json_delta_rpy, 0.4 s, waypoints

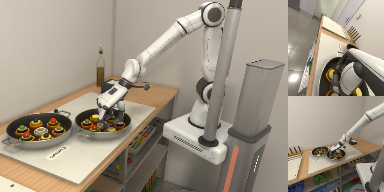R 297 424 55, 1 0 -100, 10 99 0, 4, tips 24 47 154, 25 82 157, 9 63 92, -14 60 82, -31 58 74. Base. Camera -501 1053 599, 65 -68 -35, -70 -71 8

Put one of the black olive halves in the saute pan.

{"arm": {"position": {"x": -0.2, "y": 0.9, "z": -15.1}, "rotation": {"roll": 0.1, "pitch": 0.0, "yaw": 0.0}, "grip": 0.02, "middle": {"middle_x": 0.0, "middle_y": -0.4, "middle_z": 0.8}, "ring": {"ring_x": -0.2, "ring_y": -0.4, "ring_z": 0.1}, "little": {"little_x": 0.6, "little_y": 0.0, "little_z": -0.1}}, "base": {"forward": -0.2, "left": 0.0, "turn_left": 0.0}}
